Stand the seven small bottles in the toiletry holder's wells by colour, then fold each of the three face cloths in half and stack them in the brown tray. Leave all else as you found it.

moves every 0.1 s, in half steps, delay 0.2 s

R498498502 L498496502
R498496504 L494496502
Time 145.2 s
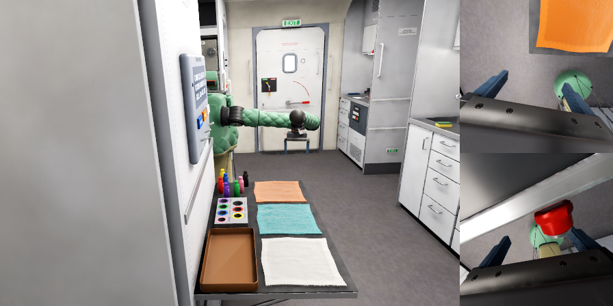C518 R427626659500600500402500521110e304584681 L588634644500600500402500521110e638613755

R498496506498500500493 L486494501498500500500
R498494508496500500500 L470490503496500500500e499510484
R496492512494500502491 L454484502494500502500e497518476
R493490516490500502500 L434480499490500502500
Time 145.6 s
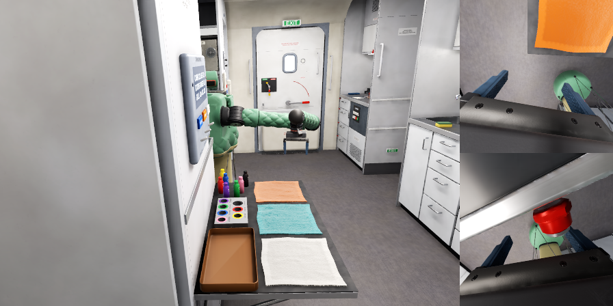C518 R427625660500600499402500521103e303583681 L585634644500600499402500521110e638614754

R493488520488500502491 L416478499488500502500
R491486522486500501500 L404474498486500503500
R491486522486500503490 L400472498486500503500
R491486522486500503500 L402472500486500503500
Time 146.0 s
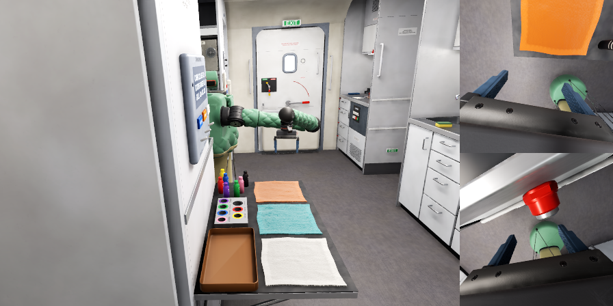C518 R425623664498599489402500521076e302580683 L565629644498599489402501521110e637613748

R491486522486500503491 L400474498486500503500
R491486524486500503500 L398474498486500505500
R491486524486500501491 L398472498486500505500
R491486524486500501500 L400472500486502503500
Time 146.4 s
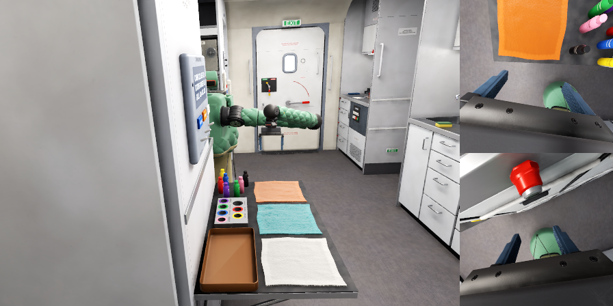C518 R424621668495597478402500521058e301576684 L543624643496598478402500521110e636604737

R491486522486500503495 L402472500488502504500
R493488520490500504500 L416476499490500504500
R495488516492500502500 L434482499490500504500
R496490512492500500500 L452486500492500504500
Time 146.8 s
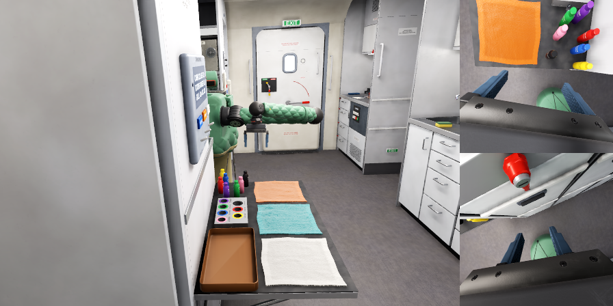C518 R422618672493595469402500521052e301572685 L523619642494595470402500521110e633591724

R498494510 L468488503
R498496508498500502500 L482492501498500500500e495490480
R498498504500500502497
R500498502500500500500
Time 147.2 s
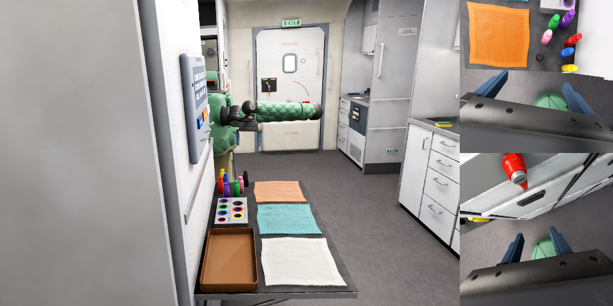C518 R422617673493594466402500521052e301571686 L518617642493594467402500521110e631586718

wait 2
L498496504
hold
R498498502
hold
